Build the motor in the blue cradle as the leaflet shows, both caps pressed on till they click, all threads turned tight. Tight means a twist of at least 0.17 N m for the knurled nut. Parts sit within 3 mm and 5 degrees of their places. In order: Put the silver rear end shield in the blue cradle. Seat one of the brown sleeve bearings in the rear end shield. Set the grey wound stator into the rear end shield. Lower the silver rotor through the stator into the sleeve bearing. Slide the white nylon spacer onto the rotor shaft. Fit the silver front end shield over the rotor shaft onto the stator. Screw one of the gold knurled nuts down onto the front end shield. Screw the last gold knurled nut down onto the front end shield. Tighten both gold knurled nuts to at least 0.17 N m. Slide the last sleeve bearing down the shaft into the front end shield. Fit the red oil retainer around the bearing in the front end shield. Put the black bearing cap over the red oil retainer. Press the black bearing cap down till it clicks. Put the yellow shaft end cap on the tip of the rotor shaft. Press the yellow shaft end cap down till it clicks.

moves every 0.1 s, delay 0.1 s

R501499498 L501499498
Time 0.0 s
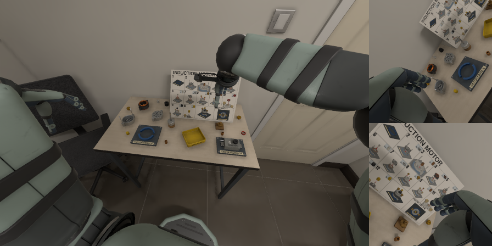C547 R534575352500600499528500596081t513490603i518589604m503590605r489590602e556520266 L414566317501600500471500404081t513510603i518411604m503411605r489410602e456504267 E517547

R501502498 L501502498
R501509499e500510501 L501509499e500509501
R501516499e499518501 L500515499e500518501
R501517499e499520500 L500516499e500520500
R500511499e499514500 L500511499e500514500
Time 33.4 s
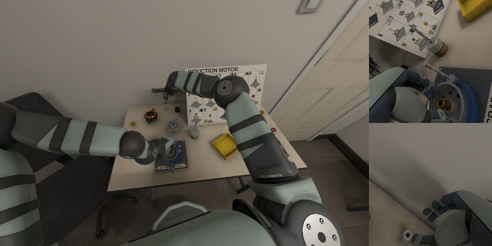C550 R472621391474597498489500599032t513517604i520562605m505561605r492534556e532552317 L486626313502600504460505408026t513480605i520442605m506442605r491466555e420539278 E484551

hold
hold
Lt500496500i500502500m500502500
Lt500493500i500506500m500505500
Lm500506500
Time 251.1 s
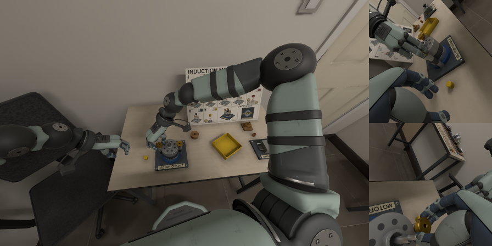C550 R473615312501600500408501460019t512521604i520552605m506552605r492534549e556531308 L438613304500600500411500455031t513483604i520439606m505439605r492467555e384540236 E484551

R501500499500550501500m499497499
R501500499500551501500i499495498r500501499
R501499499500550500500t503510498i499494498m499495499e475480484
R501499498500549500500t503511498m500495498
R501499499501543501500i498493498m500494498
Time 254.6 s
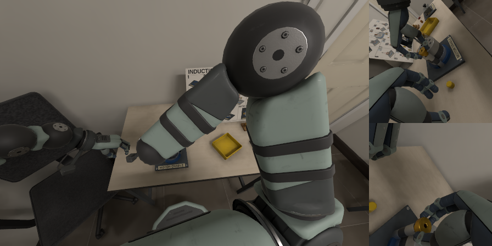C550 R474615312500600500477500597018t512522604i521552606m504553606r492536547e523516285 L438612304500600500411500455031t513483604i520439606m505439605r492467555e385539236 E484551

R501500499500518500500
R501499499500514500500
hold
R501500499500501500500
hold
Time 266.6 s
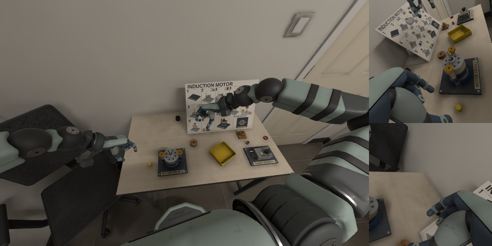C550 R518607334468589469431500572033t512507605i513566605m505537562r492534555e607553291 L445618305526594478435500424027t513488604i513433605m505464562r492467555e383545241 E484551

R489519491488494512500t500501500i500496500 L508507500493485490500
R488520491488495512500t501510499i501486497m500500498r500500499 L508507500493486489500t500497500i500504500
R488520491488495511500t500501500i500499500m500499500r500500501 L508508500494486489500t501488498i501513497m500500498r500499498
R488519491487495511500t500504500i500503500m500500501 L508508501495485489500t500499500i500501500m500499500r500499500
R488520491487495511500i499507501m500500501r500500501 L508508500495485489500i499496500m500500501r500500501
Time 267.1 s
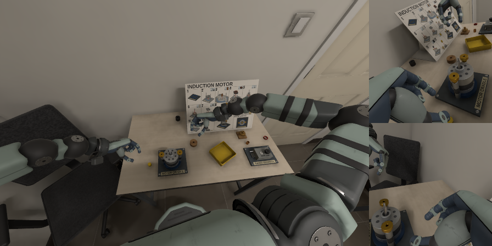C550 R511617329455571446424500565022t513514605i513561605m505536562r492534556e605560296 L451622306549584477458500409014t513480604i514443604m505464561r492466554e380552241 E484551

R488520491487495511500 L508507500496486489500i499493501m500500501
R488520490486495511500 L509507500496486488500
R488519490486495510500 L509508500497485488500
R488519491487495509500 L509508499498485488500
R488520491487495510500 L509508499499485488500
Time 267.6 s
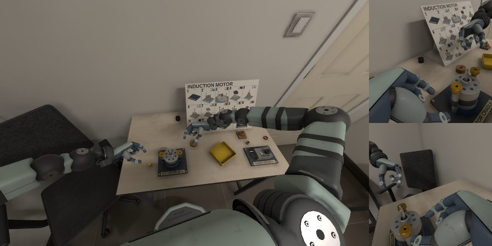C550 R505627324450546427418501557023t513515605i512564605m505537562r492534556e598570305 L456626307571570488483500401022t513485604i513436605m505463562r492466556e377561238 E484551

R487520490486495510500 L508508499499486488500
R487520490486495509500 L509508499500486488500
R489518491487496508500 L509508499500485488500
R493512494492497505500 L510508499501485488500
R498504497497499502500 L510508499502485488500
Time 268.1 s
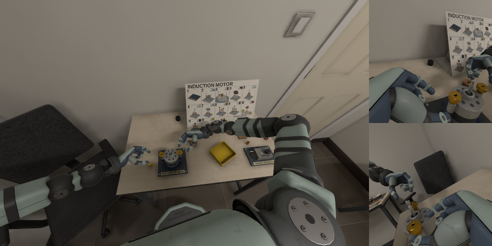C550 R499635320452521415413500550023t513515605i512564605m505537562r492534556e589584310 L461629308585552508510500400022t513485604i513436605m505463562r492466556e376571238 E484551

R500499499 L510508498503486488500
L510508498503486488500
L511508499504485488500
L511508500504485489500
L510508500505485489500
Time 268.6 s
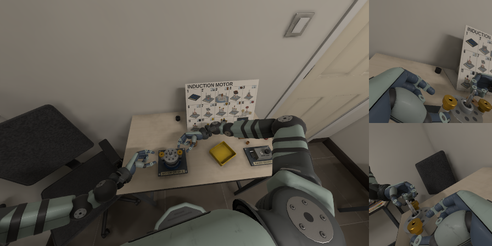C550 R499635320451521415413500550023t513515605i512564605m505537562r492534556e589585311 L466633308589532534535500406022t513485604i513436605m505463562r492466556e379588244 E484551

L510507499506486490500
L506504498504491493500
L502501499
hold
hold
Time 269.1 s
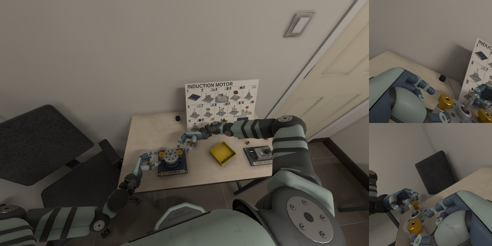C550 R499635320451521415413500550023t513515605i512564605m505537562r492534556e589585311 L469635309586521546547500412022t513485604i513436605m505463562r492466556e384601247 E484551

hold
hold
L501499499
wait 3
R495500495 L504500504
R490502490 L508501509
R489503488 L510501510
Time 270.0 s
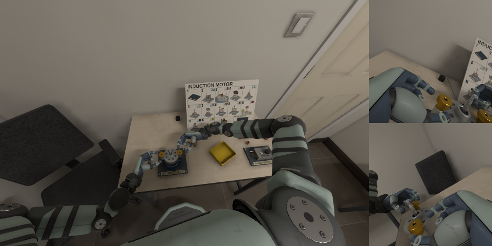C550 R497636318451521415413500550023t513515605i512564605m505537562r492534556e588585311 L470635311586521546547500412022t513485604i513436605m505463562r492466556e385601250 E484551

R492502489 L510501507
R496500492 L507501502
R499500496
hold
L500499499
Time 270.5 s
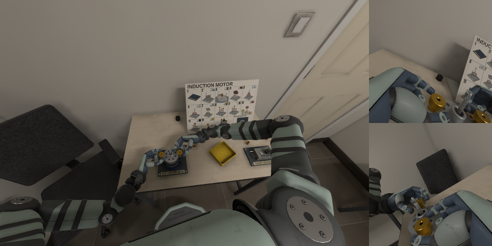C550 R495637315451521415413500550023t513515605i512564605m505537562r492534556e588585311 L473636313586521546547500412022t513485604i513436605m505463562r492466556e388603253 E484551

hold
L500499500
L499499500
R501499499
hold
R500499499 L500500499
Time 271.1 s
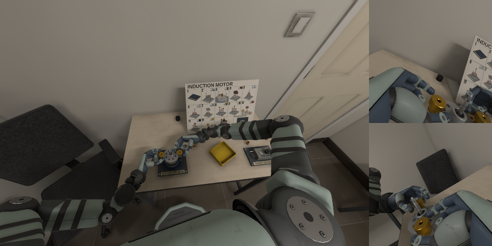C550 R495637315451521415413500550023t513515605i512564605m505537562r492534556e588585311 L473636313586521546547500412022t513485604i513436605m505463562r492466556e387602253 E484551

hold
Rt500503500i500498500 Lt500498500i500501500
Rt500506500i500495500 Lt500494500i500505500
hold
Rt500505500i500495500 Lt500495500i500505500
Rt500505500i500495500 Lt500501500i500505500
Rt500499500i500495500 Li500505500
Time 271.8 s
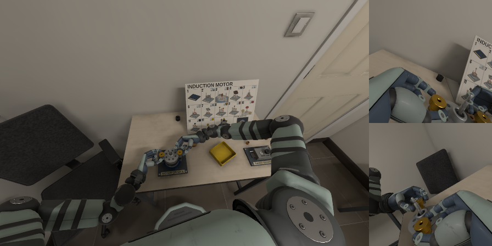C550 R495636315451521415413500550015t513520605i513558605m505536562r492534556e588585311 L473636313586521546547500412015t513480605i513442605m505464562r492466556e387603253 E484551

Rt500499500i500495500 Li500505500
Rt500502500i500499500 Li500505500
Rt501517495i502486495m500500499r500500499 Li500505500
Rt503531488i505473488m500500497r500500497 Lt501491499i501507498r500500499
Rt505539481i507466481 Lt502477493i504521491m500500498r500500498
Rm500500497 Lt504465485i507532482m500500497r500500497
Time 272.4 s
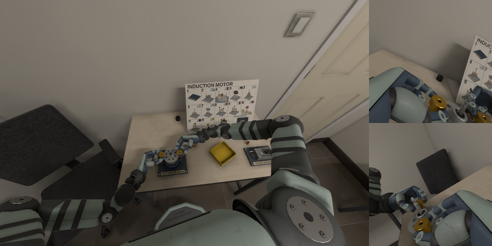C550 R495637315451520415413500550010t513522604i513554605m505537560r492534554e588585311 L473636313586521546547500412012t513480605i513447606m505464562r492466555e388603253 E484551

Ri507466480m500500497r500500498 Lt504464483i506534479
Rr500500498 Lt504464483i506535478m500500497r500500498
Rm500500497r500500498 Lr500500498
Lm500500497r500500498
Rm500500497r500500498 Lr500500498
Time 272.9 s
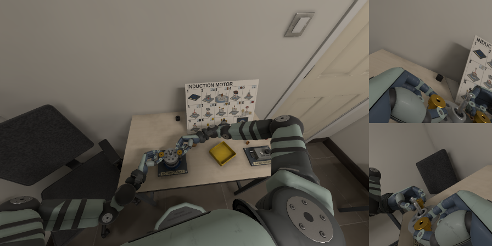C550 R495637315451521415413500550010t513523604i513554605m505537556r492534551e588585311 L473636313586521546547500412009t513478604i513448605m505463557r492466551e388603253 E484551

R500499499500501500500
R501499499500508500500 L499501499t505464482m500500498r500500498
R502499498500513499500m500501498r500501498 L499502498
R502499498500510499500
Li507534479m500499498r500499498
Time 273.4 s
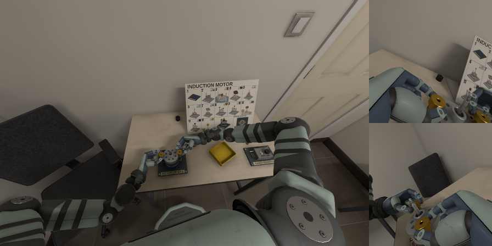C550 R495636316441521422420501560009t513524604i513554605m505537553r492534548e592585309 L473636313586520546547500412009t513478604i513448605m505463555r492466549e388603253 E484551

R500499499500501500500
Rr500501499
hold
R500499499500502500500 Lm500500499r500499499
R501499498500508500500e510506491
R502500497501513501500 Le499501497
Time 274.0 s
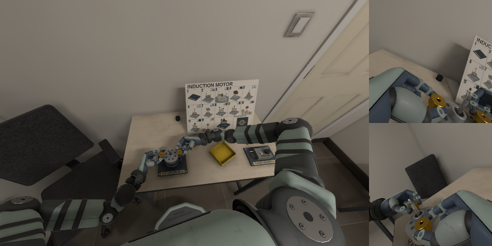C550 R495636315439521424422501563010t512524604i513554605m505538552r492536547e594586307 L473636313586520546547500412010t514478604i514448605m505462553r492465547e388603253 E484551

R502500498501511500500
hold
R500500499500501500500 L499501499
hold
hold
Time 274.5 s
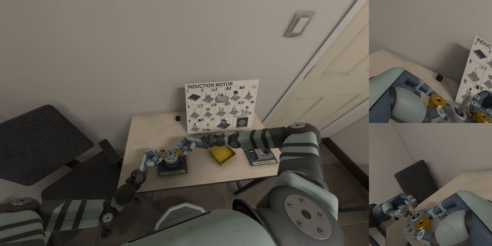C550 R495637315430521432430500572009t513524604i513554605m505538552r492536547e597587304 L473636313586521546547500412010t514478604i514448605m505462552r492464546e387603252 E484551

R501499498500508500500
R501499497500514500500
R501499497500511500500
R501500498500505500500
R500500499
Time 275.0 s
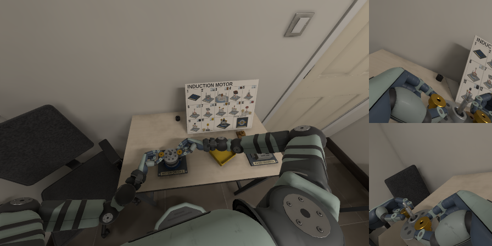C550 R495636315421521442440501580009t513524604i513554605m505538552r492536547e600587301 L473636313586521546547500412010t514478604i514448605m505462552r492464546e387603252 E484551

hold
R500500499500501500500
R500500498501508500500
R501500497501514500500
R501499497500511500500
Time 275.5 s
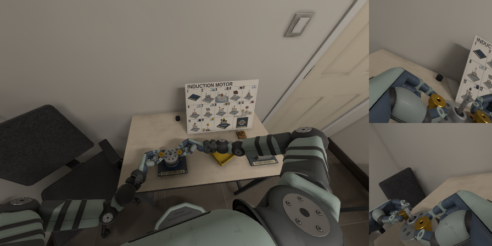C550 R495637315416521450449500586009t513524604i513554605m505538552r492536547e602588299 L473636313586521546547500412009t514477604i514448605m505462552r492464546e387603252 E484551

hold
hold
R500500498501508500500
R501500497501514500500
R501500497500512500500
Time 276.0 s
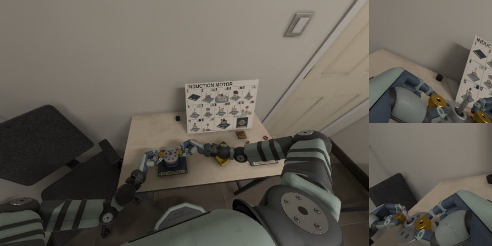C550 R495637315410521462461500592009t513524604i513554605m505538552r492536547e603590297 L473636313586521546547500412009t514477604i514448605m505462552r492464546e387603252 E484551

hold
hold
hold
R500499498500508500500
R500499497500514500500
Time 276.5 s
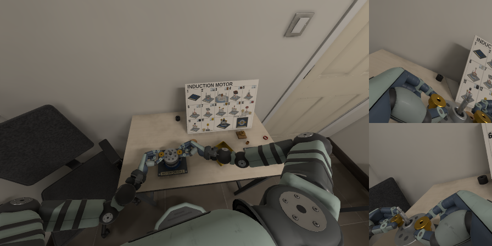C550 R495637315407521469469500595009t513524604i513554605m505538552r492536547e604591297 L473636313586521546547500412010t514478604i514448605m505462552r492464546e387603252 E484551

R500500497500512500500
hold
hold
hold
R499499497501508500500
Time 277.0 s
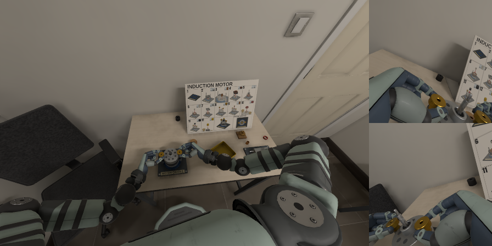C550 R495637315404520479479501598009t513524604i513554605m505538552r492536547e603593296 L473636314586521546547500412009t514477604i514448605m505462552r492464546e387603252 E484551

R499499496501514500500
R500500497500511499500
Rt506535482i507465480r499501500
R499500499500502500500
hold
